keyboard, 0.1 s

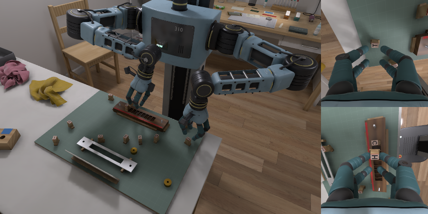R -81 571 667, -26 96 -3, 53 17 83, 16, tips 19 -15 131, 19 16 131, -19 14 131, -19 -14 130. L 143 595 533, 0 100 0, -77 0 64, 24, tips 19 20 131, 19 -20 131, -19 -20 131, -19 20 131. Base. Camera 659, 2 66 75, 100 -4 0

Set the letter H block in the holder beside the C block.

R> a1 f5 w1 x3 L> x1
